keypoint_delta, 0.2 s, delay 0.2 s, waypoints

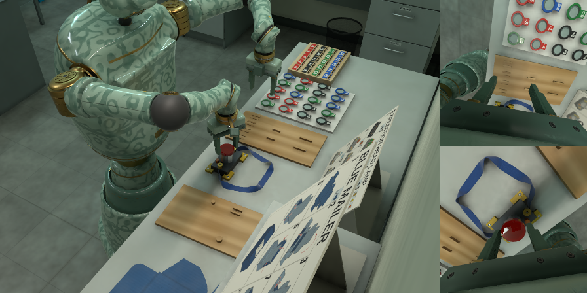R 5 973 1048, 0 100 0, -88 0 -48, 54. L 131 897 1264, 0 100 0, 86 0 -50, 68. Base. Camera 1049, -1 68 73, 100 2 0

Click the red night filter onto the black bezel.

R501500500497500500498499498 L500500499499499501499499501 B500500499
